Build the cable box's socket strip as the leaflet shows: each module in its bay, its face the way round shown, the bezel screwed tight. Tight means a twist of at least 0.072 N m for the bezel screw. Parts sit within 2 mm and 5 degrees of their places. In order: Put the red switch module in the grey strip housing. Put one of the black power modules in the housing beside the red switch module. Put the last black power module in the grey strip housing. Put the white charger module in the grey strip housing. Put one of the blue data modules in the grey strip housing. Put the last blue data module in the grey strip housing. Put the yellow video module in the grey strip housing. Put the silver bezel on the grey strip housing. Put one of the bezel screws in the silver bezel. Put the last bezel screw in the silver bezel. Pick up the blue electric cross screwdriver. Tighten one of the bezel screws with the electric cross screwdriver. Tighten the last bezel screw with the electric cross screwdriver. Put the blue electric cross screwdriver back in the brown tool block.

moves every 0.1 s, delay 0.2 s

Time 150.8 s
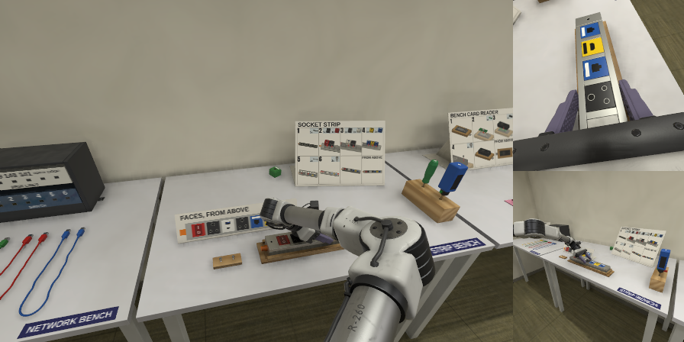C532 R556651389580557516520500402063e552578309

hold
hold
R500488500
R497477500500499500468
R481474500500494501500
R463479500499488501500
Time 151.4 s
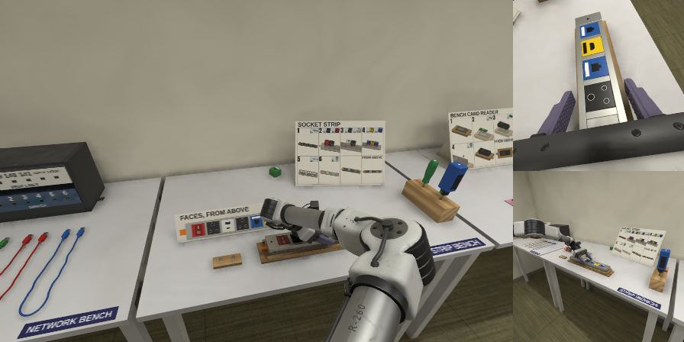C532 R556648388580557516520501402072e553575308

R452484499499484501500
R450487497500483501500
R449491494500483501500
R448494492499483500500
R448499490499482500500
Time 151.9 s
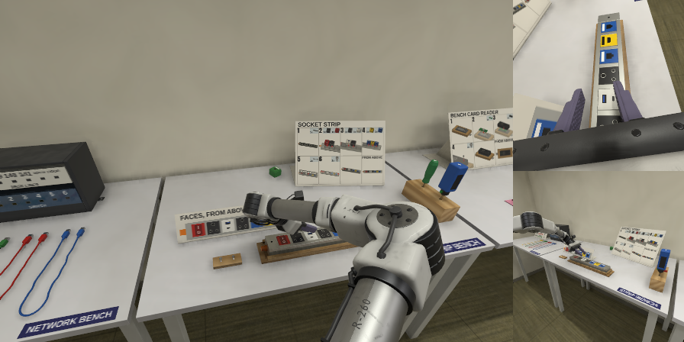C532 R536639388574559534542500409040e551568308

R449502489500482500500
R450505487500482501500
R450506486500481500500e490497507
R450508484500481500500e489499508
R450509483500482500500e486499510
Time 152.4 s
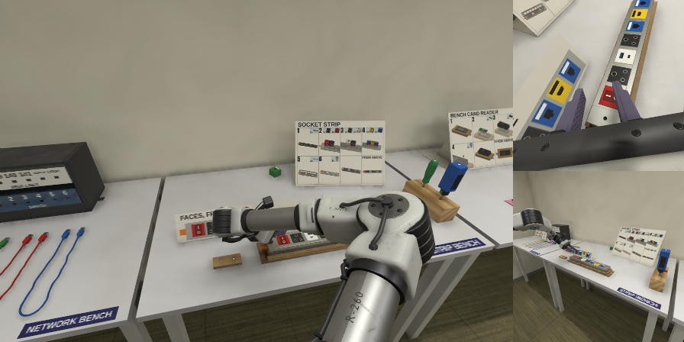C532 R510639382559559555568500427040e547566311

R450509483500482500500
R450507484501482500500
R450507483501482500500
R450505484501483500500
R459504486500488500500
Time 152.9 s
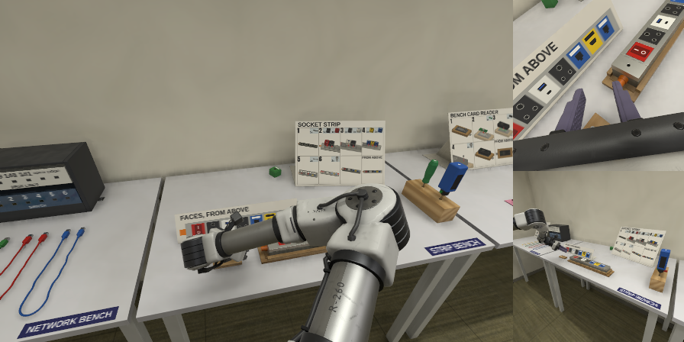C532 R484643374539558572588500452040e539567317

R471502490500493500500
R485501495500496500500
R494501498
hold
R500500500
